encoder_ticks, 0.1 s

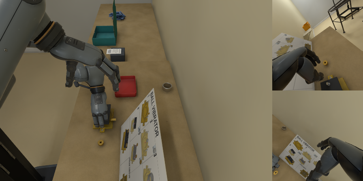R joints 75 73 -30 112 -101 101 -129, 483 -149 473, 0 0 -100, 100 0 0, 96, tips 17 -13 122, 29 106 123, 6 107 125, -18 107 121. L joints 38 51 -56 122 70 -57 -19, 446 17 106, 1 -1 -100, -9 100 -1, 32, tips 17 -22 124, 26 -71 125, 6 -71 124, -13 -40 66. Torso joints 753. Base. Camera 553 -529 778, 9 73 -68, 99 -12 -1
2898,2882,1702,3324,902,3194,579,96,17,-13,122,29,106,123,6,107,125,-18,107,121,2475,2631,1412,3432,2845,1404,1836,32,17,-22,124,26,-71,125,6,-71,124,-13,-40,66,753,0,0,2048

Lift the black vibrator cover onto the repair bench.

2897,2883,1703,3324,903,3193,578,96,17,-13,122,29,106,124,6,107,125,-18,107,121,2462,2701,1452,3424,2979,1392,1681,32,17,-22,124,25,-71,125,6,-71,124,-13,-40,67,753,0,0,2048
